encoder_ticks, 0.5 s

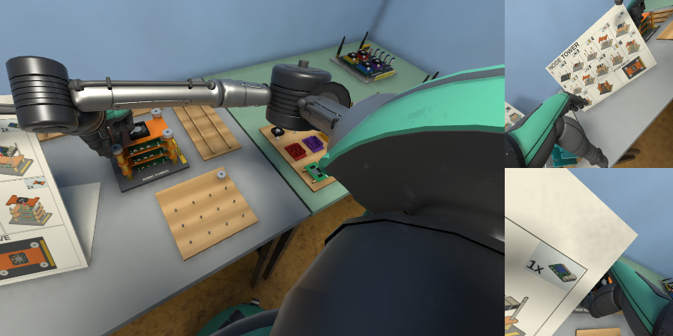R joints 72 35 -70 112 33 -109 96, 510 -120 118, 2 -2 -100, 82 -57 3, 10, tips 21 35 123, 23 57 125, 6 63 126, -10 41 57, -22 41 52. L joints 59 116 -50 127 116 -48 -17, 384 372 213, 0 0 -100, -88 48 0, 96, tips 15 12 123, 21 -106 124, 4 -106 125, -13 -107 122, -28 -104 102. Torso joints 237. Base. Head -46 46. Camera 112 -57 483, 38 -50 -78, -71 -70 10
2868,2450,1249,3325,2424,805,3136,10,21,35,123,23,57,125,6,63,126,-10,41,57,-22,41,52,2719,3367,1476,3487,3362,1500,1850,96,15,12,123,21,-106,124,4,-106,125,-13,-107,122,-28,-104,102,237,0,0,2048,1527,2572

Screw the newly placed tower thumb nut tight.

2885,2448,1254,3326,2443,795,3130,29,17,25,124,23,69,126,6,71,126,-10,40,61,-21,40,55,2718,3366,1474,3487,3361,1502,1850,96,15,12,123,21,-106,124,4,-106,125,-13,-107,122,-28,-104,102,238,0,0,2048,1527,2572
